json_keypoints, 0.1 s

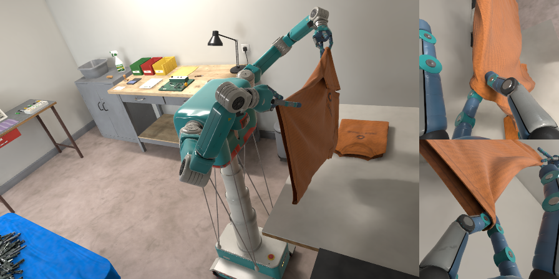R 451 -256 1526, 30 82 -48, 18 45 88, 0, tips 0 -2 123, 75 0 122, 0 4 127, -75 0 122. L 449 335 1457, 29 -80 -52, -91 -39 9, 0, tips 0 2 125, 83 0 119, 0 -11 126, -83 0 119. Base. Camera 803 -1074 2000, -54 65 -54, 84 50 -23
{"right": {"points": [415.4, -354.8, 1584.0, 449.5, -260.3, 1517.6, 453.1, -251.4, 1535.2], "thumb": [0.0, -2.0, 123.1], "index": [75.1, 0.0, 121.8], "middle": [0.0, 4.2, 127.1], "ring": [-75.2, 0.0, 121.8]}, "left": {"points": [413.8, 431.6, 1519.5, 439.8, 331.5, 1457.7, 458.1, 339.4, 1455.9], "thumb": [0.0, 2.0, 124.5], "index": [82.7, 0.0, 119.1], "middle": [0.0, -10.7, 125.6], "ring": [-82.7, 0.0, 119.0]}, "base": [0.0, 0.0, 0.000]}

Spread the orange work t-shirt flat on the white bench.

{"right": {"points": [411.8, -354.9, 1585.2, 446.1, -260.4, 1518.8, 449.6, -251.5, 1536.3], "thumb": [0.0, 27.8, 96.3], "index": [75.8, 0.0, 122.0], "middle": [0.0, -44.4, 80.0], "ring": [-75.6, 0.0, 121.4]}, "left": {"points": [410.4, 431.8, 1520.5, 436.5, 331.7, 1458.8, 454.8, 339.6, 1457.0], "thumb": [0.0, -30.5, 95.4], "index": [84.9, 0.0, 117.3], "middle": [0.0, 33.1, 81.5], "ring": [-84.4, 0.0, 117.2]}, "base": [-48.2, 0.0, 0.000]}
